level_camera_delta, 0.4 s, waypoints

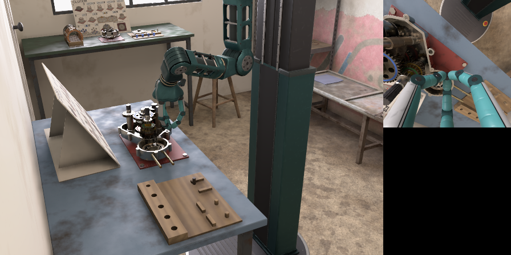R -89 545 1176, 0 100 -1, 51 0 -86, 4, tips 0 -11 152, 10 6 152, -8 5 152. Base. Camera 1451, -1 43 90, 100 3 0

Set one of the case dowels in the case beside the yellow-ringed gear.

R485507557501528500496t500513493i483490489m517490488
